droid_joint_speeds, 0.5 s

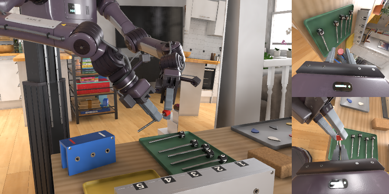R joints 42 54 -56 85 -44 -6 -144, 596 -227 85, 45 44 -78, 85 -49 21, 5. L joints 45 -5 -43 45 -43 -14 -64, 613 -188 94, 28 -76 -58, 35 -48 80, 33. Torso joints 796. Camera 935 -895 303, -48 85 -21, 88 48 -2

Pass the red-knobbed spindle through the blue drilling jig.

[0.00, 0.00, 0.00, 0.00, 0.00, 0.00, 0.00, 1.00, 0.00, 0.00, 0.00, 0.00, 0.00, 0.00, 0.00, 1.00, 0.000]
